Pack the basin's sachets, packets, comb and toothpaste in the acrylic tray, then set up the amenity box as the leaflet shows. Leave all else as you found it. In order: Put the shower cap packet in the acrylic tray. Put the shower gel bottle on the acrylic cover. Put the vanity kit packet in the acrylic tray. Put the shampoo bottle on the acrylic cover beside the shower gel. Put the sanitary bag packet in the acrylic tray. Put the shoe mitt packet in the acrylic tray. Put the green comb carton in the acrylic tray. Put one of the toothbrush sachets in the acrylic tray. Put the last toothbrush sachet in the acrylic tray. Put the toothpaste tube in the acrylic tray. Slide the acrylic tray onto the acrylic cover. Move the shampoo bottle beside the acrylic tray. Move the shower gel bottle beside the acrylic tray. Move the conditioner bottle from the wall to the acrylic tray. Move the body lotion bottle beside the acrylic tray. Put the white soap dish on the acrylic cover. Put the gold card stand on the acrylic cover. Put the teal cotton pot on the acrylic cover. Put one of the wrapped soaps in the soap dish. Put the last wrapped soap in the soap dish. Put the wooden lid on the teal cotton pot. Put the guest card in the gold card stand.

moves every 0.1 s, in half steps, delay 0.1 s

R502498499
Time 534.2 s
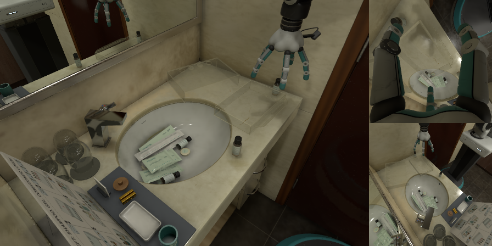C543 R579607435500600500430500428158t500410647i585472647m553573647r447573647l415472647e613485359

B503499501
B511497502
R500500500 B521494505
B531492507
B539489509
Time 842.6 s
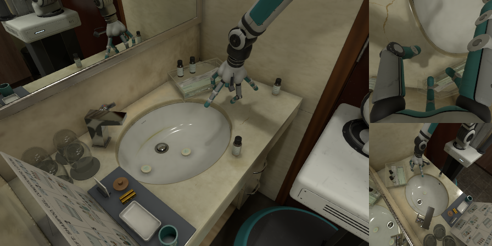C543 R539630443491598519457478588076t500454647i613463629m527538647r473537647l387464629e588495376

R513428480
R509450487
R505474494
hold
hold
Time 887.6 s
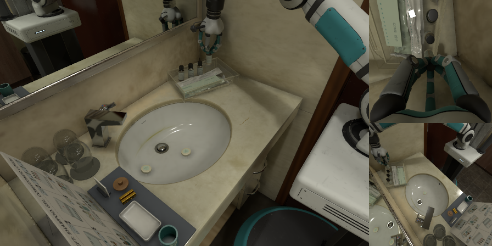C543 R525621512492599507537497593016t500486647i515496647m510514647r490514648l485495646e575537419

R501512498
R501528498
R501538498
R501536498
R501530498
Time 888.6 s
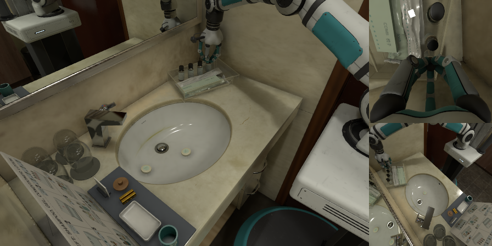C543 R525633512492599507537497593016t500486647i515496647m510514647r490514648l485495646e574541420

hold
hold
hold
Rt500507497i492504496m494493496r508490494l508503496
Rt500501500i499500500m499499500r501499500l501500500
Rt500499500i501500500m501500500r500501500l499500500
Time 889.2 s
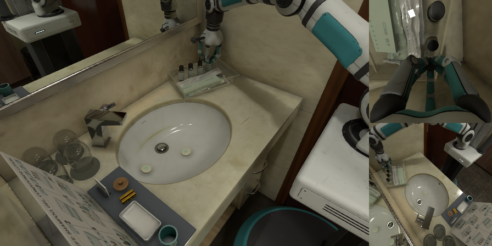C543 R525633512492599507537497593018t500485648i515495648m510515647r490514648l484495647e574541421

Rm501500499
Rt500499499i500500499m500500499r500500499l499500499
Ri501500499m500501499r499500499
Rt500496499i504499499m502503499r497503499l496499499
Rt500493499i507498499m505506499r496505498l494498500
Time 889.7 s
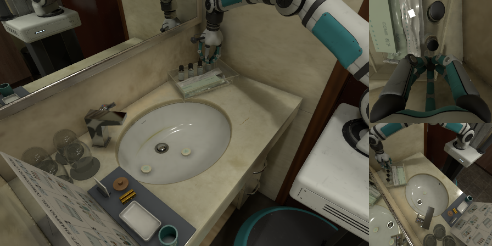C543 R525633512492599507537497593021t500483647i517495647m511516647r488516648l483495646e574541421

Ri505498500m504504500r497504499
Rt500497500m502502501r499502500l497499501
Rm499499500
Rm499498500r501499500l501500500
Rl501500500
Rm499499500
hold
R501486498t500497500i503499500m502503500r498502500l497499500
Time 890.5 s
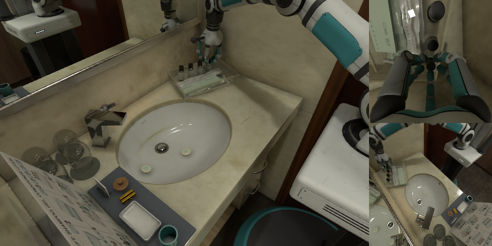C543 R525633512492599507537497593030t500477647i522493647m514519646r486519647l478493647e574541421

R501464498t500493500i506498500m504506500r496505500l494498500
R499438490500490500500t500490500i509497500m506508500r494508500l491497500
R492418473501472498500t500489500i511496500m506509500r493509500l489496500
R483424442503456495500t500489500i511496500m507509500r493510500l488496500
R472460406503450495500t500489500i511496500m507510500r493510500l488496500
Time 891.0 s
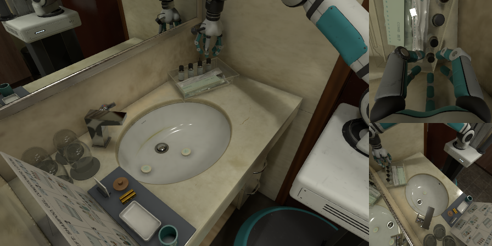C543 R523618507493600506519495598055t500464647i534489647m521528646r479528647l466489646e574530415

R464492379503448495500t500492500i509497500
R461506370503446495500
R461508368501446496500
R463510367501446496500
R463508367501444496500
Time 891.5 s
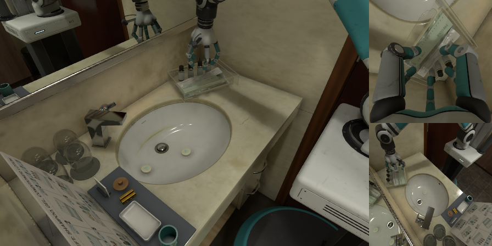C543 R514618477494600506475493597072t500456647i542486647m526536646r474535647l458486647e573515400

R461508368501444496500r500501500
R461508368499444496500
R461510368499446496500
R461510368501446496500
R461510368501446496500
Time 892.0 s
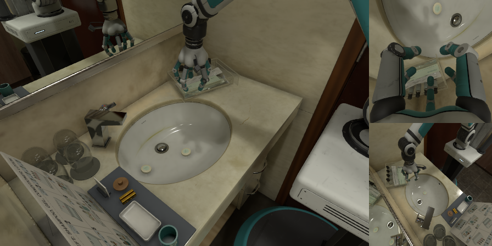C543 R503621441495600505430493572072t500456647i543486647m526536646r474536647l458486647e571504383

R463508369499444496500
R463508369499444496500
R463510369499446498500
R461510370499446498500
R461510370497444497500
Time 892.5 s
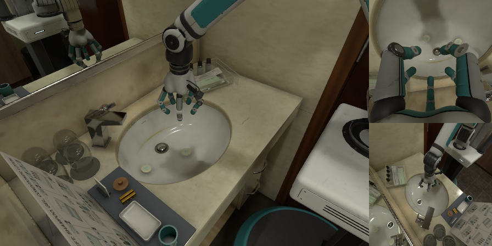C543 R492624406497600504404496528072t500456647i543486647m526536646r474536647l458486647e568501369

R463510369497444497500
R463508369499446498500
R463508369499446498500
R461508370498444499500
R461510370498444499500
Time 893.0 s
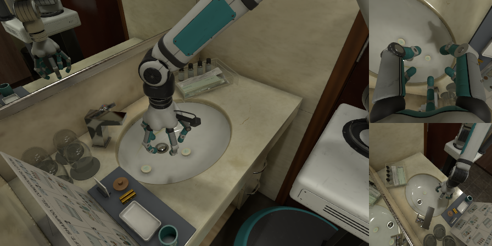C543 R481627371499600503403499477072t500456647i543486647m526536646r474536647l458486647e562501357

R461510370498446499500
R463508367498446499500
R464508373498446499500
R466508385498450499500
R472506404498460499500
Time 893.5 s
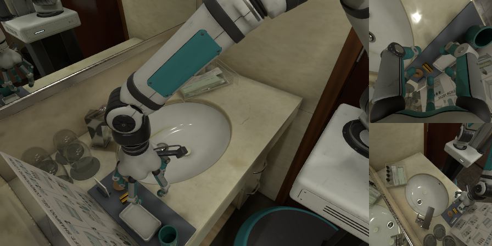C543 R470631333500600501429501430072t500456647i543486647m526536646r474536647l458486647e552508341

R481504428498476501500
R489500455498488501500
R497498482
R501498496
hold
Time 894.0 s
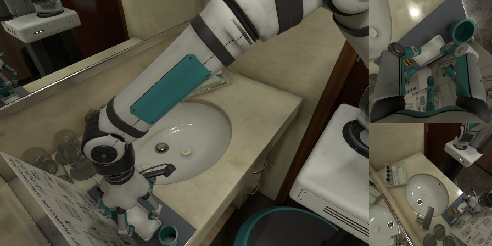C543 R466631322501600500438501421072t500456647i543486647m526536646r474536647l458486647e550512337

hold
hold
R502520501
R502544501
R502558501
R501556502
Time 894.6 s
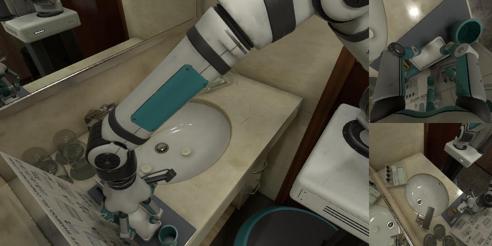C543 R466639322501600500438501422072t500456647i543486647m526536646r474536647l458486647e546515336

R502542501
R502526501
R504512499
hold
Rr499502500l498500501
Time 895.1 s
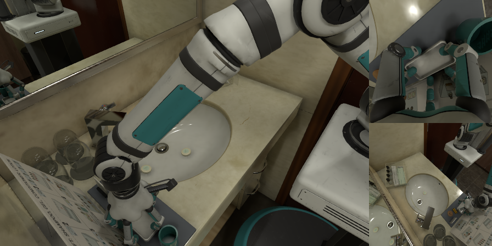C543 R466646323500600500438500422071t500456647i541486646m526536646r474534646l460487646e544518336

R502502499r500503500l497499501
Rt500502499i500501500m499499500r501500500l500500501
Rt500505500i496502500m497496500r503497500l504502500
Rt500505500m495493500
Rt500504500i496502500m498496500r503497500l504502500
Rt500499500i496502500m498496500r503497500l504502500
Ri496501500m501500500r501500500l504502500
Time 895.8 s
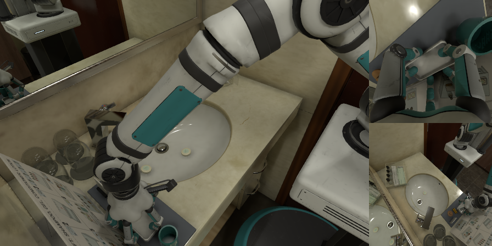C543 R466646323500600500438500422063t500459647i537488646m523531647r477531646l463488646e543518336

Rt500502500i499500500m499499500r501500500l500501500
Rt500507498i496501499m496495498r503495498l503501499
Rt500510497i491503496m493490496r507490496l509503496
Rt500511496i489504495m492488495r508488495l513504495
Ri492503497l509503497
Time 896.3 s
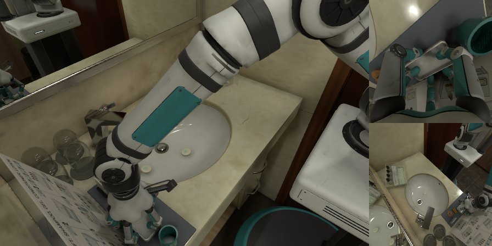C543 R466646323500600500438500422058t500460646i527491643m521529646r479529646l473491643e543518336

Rt500511497r506491496
Rr506491497
Rm494490496
hold
R502494501
R502476501
R503450503501504502500
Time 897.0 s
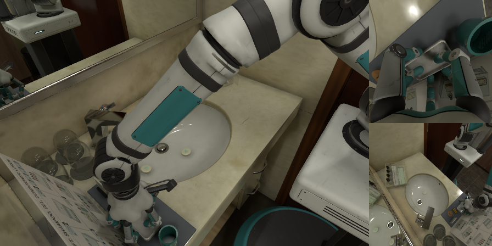C543 R466646323501600500438501422058t500459647i523493642m521528645r480528646l477493642e543518336

R507426517501518502500m495491497r505492497
R513416538500530500500
R520436575500540500500
R530466610500544500500
R534484628500544500500
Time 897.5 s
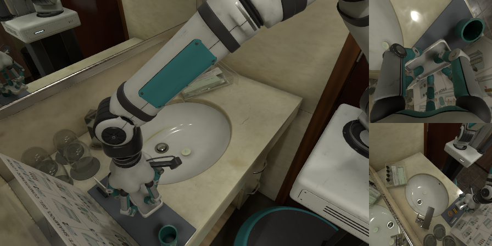C543 R470629338500600500419500442058t500459647i523493642m521528646r480528646l477493642e554507344

R534486628500544500500
R534488628500544500500m496490497r504491497
R536488627500544500500
R536488627500544500500
R536488627502544499500
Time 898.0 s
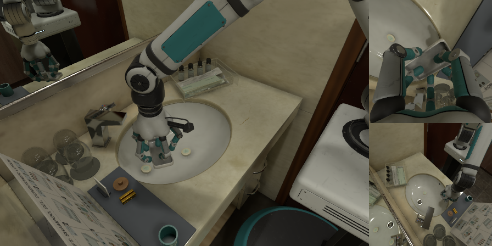C543 R478627368499600499403499475058t500459647i523493642m521528646r480528646l477493642e559503354

R534490628502544499500
R534488628502544499500
R536488627500546500500
R536488627500546500500
R534488628502544499500r503491497
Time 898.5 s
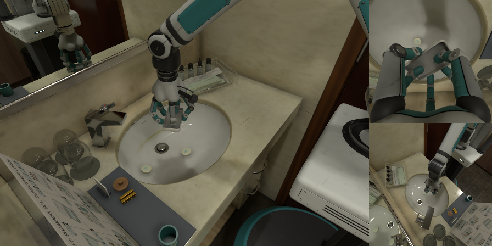C543 R487624402499600499401500517058t500459647i523493642m521528646r480528646l477493642e563503367

R534488628502544499500
R536490627502544499500
R536488629500544500500
R536488627500544500500
R534488628502544499500
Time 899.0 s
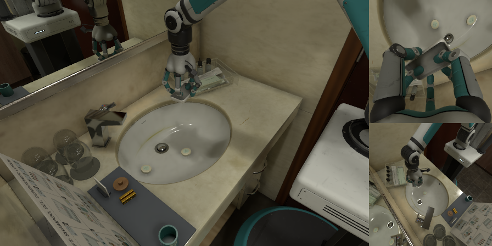C543 R496622437499600499416500555058t500459647i523493642m521528646r479528646l477493642e565507381

R534490628502544499500t500513496m497490497r503492497
R535492625502544499500
R531510612500542500500
R527530592500538500500
R516546554502530499500
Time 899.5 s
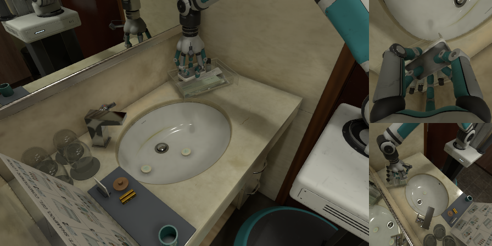C543 R504622469500600499444501583058t500459647i523493642m521527646r480528645l477493642e566517397

R505550517502522499500
R501542498
R501530498
R502514499502500501500
hold
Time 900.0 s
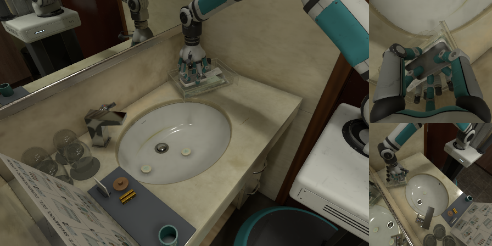C543 R505633473500600499456501590058t500459647i523493642m521527646r480528645l477493642e564525403

Rr502491497
hold
Rt500510497m498492497r501493498
Rt500503499m499497499r501498499
Rt500499500m500501500r500501500
Ri501500500l499500500
Rt500499500m501501500r499500500
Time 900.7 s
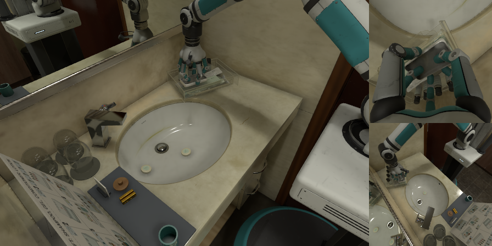C543 R505633473500600500456500590061t500457647i523493642m522529646r479529646l477493642e564525403

Ri502499500r499501500l498499500
Rt500497500i504499500m502502500r498502500l496499500
Rt500497500m502502500r497503500
Rt500498500r498502500
Rt500501500i508497503m502503501r498502501l492497503
Rt500503500i511496504r499502501l489496504
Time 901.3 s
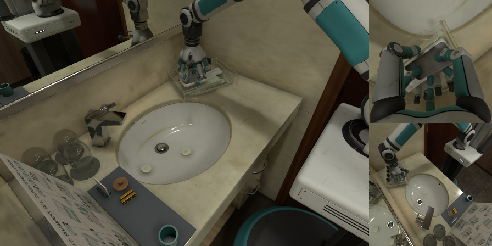C543 R505634473500600500456500590067t500454647i527492642m524531646r477532646l473492642e564525403

Rt500503500i511496504l489496504
Rm500502500r499501500
Ri504498501r499501500l495498501
Ri504499501l495498501
R502496499t500503500i500500501m499498500r501499500l500500501
R502478499t500506500i497501501m497496500r503496500l502501501
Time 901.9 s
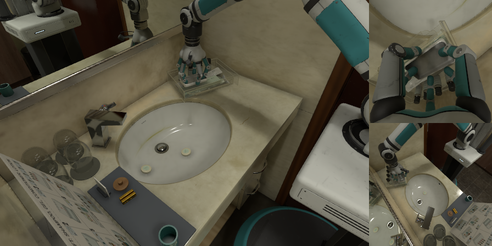C543 R505633473500600500456500590069t500457647i539487646m525534647r475534647l462488646e564525403

R501454498t500505499i495502499m497495499r503496499l504501499
R499426488500498500500t500509497i488504496m493490496r507490496l511504496
R493418469500496500500t500501500i499500500m500499500r501499500l501500500
R478444432500494500500
R465482396500494500500
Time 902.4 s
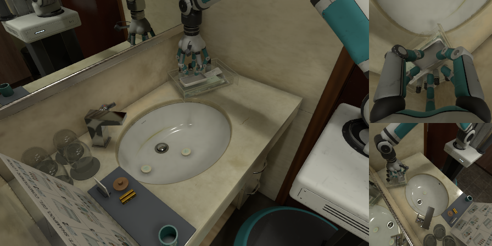C543 R504618469500600500454500589053t500464646i532490645m520527645r480527645l467489645e566516396

R458506379500494500500m501502501
R459512376498494501500
R460514378498494501500
R460514378498494501500
R460512378500492500500
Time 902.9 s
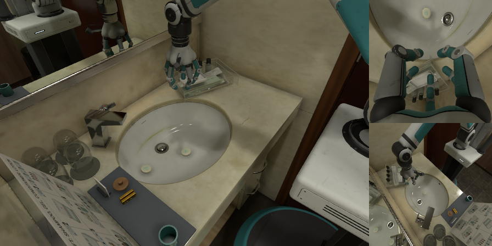C543 R492621437500600500449500586058t500462647i535488647m522530647r478530646l464488647e563508381

R460512378500492500500
R460512380498494501500
R460514380498494501500
R460514380498494501500
R462514378498492501500
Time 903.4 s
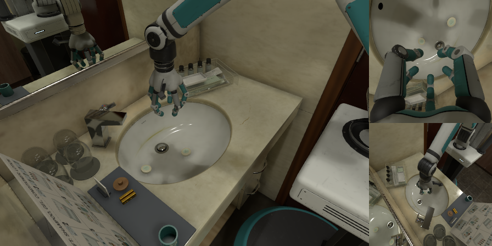C543 R482624408500600500444500583058t500462647i535488647m522530647r478530646l464488647e560507371

R462514378498492501500
R460512378500494500500
R460512380500494500500
R460514380498494501500
R460514380499494502500
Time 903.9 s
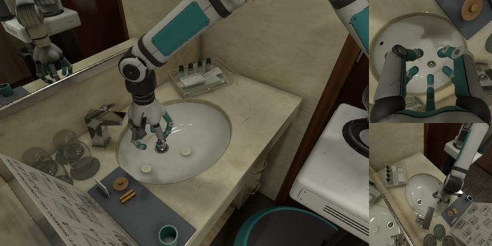C543 R469629372501600501439500579058t500462647i535488647m522530647r478530646l464488647e552509356

R461514382499494502500
R464510392498494501500
R470508407498494501500
R480506431
R488504453
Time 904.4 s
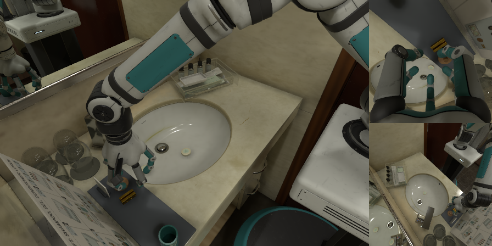C543 R460632346500600500435500576058t500462647i535488647m522530647r478530646l464488647e546514347

R496500478
R500498494
R502496499500498500500
hold
hold
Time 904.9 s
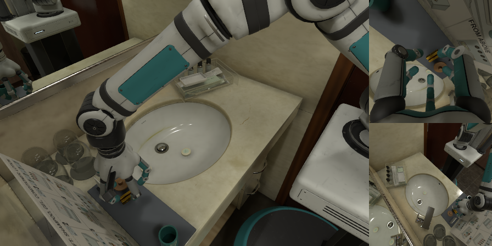C543 R458633340500600500434500575058t500462647i535488647m522530647r478530646l464488647e544516344

hold
R505520503503506503500
R507542504506512507500
R507552502
R504548501501504502500
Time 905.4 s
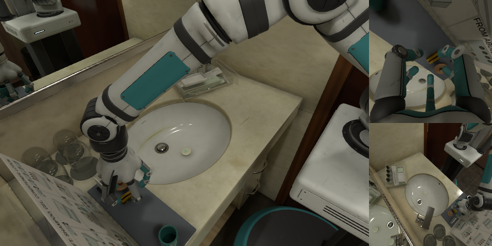C543 R458639340498600503438496578058t500462647i535488647m522530647r478530646l464488647e543518343

R502538501501502502500
R503526503
R502510501
hold
hold
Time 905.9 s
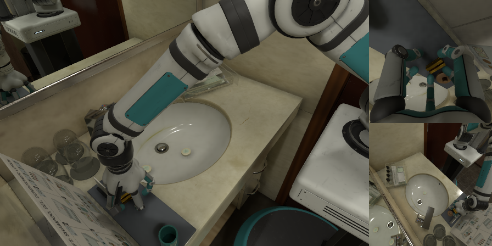C543 R458647340497600503439496579058t500462647i535488647m522530647r478530646l464488647e540521343

R500498500500496500500t500502500i498501500m499498500r501499500l502501500
R498498499500492500500t500506500i495502500m497495500r503496500l505502500
R496498499500490500500
R496498499500490500500t500506500i495502500m496496500r503496500l505502500
Rt500506500i495502500m496496500r503496500l505501500
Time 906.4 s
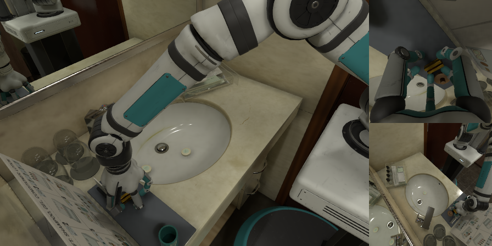C543 R457647340497600503434496575048t500468647i531490647m519526647r481526646l469490647e540522343

Rt500506500i495502500m496496500r503496500l505501500
Rt500506500i495502500m497495500r503496500l505501500
Rt500506500i499500500m500499499r503496500l505502500
Rt500506500m501500499r500499500l505502500
Rt500506500l500501500
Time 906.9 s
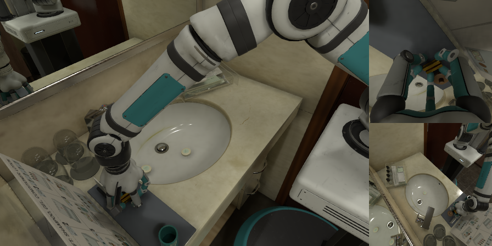C543 R457647340497600503433496575037t500478647i528491647m517524647r484523647l475491647e540522343

Rt500506499r499500499l499500499
Rt500506499
Rt500505500
R502496499t500504500
Rt500504500r499500500
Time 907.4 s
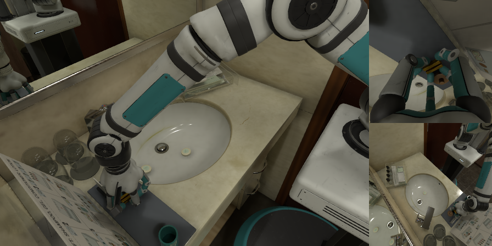C543 R457647340497600503433496575033t500485647i527491647m517524647r483523646l474491646e540522343

Rt500501499i496502498m498497499r501498499l503501499
Rt500503497i491503496m496493497r504494497l507503497
Rt500506496i486505494m492489495r508490495l512504495
Rt500508495i485506493m491487493r509488494l515505493
Ri490506495r507489495
